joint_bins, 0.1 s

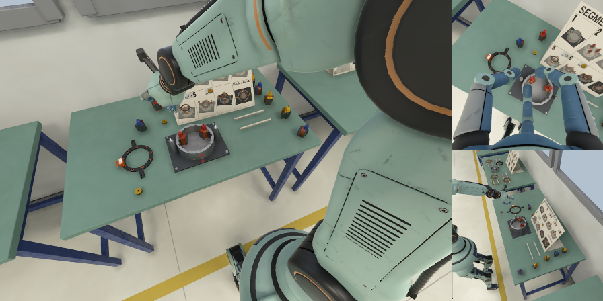R joints -23 6 115 1 12 107, 520 228 321, 63 29 -72, 16 -96 -25, 30, tips 0 -23 146, 20 12 147, -20 11 147. Torso joints 317. Base. Camera 30 188 697, 54 -18 -82, -32 -95 0

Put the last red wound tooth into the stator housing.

128 128 128 128 128 128 54 128 128 128 128 128 128 128 128 128 128 146 123 129
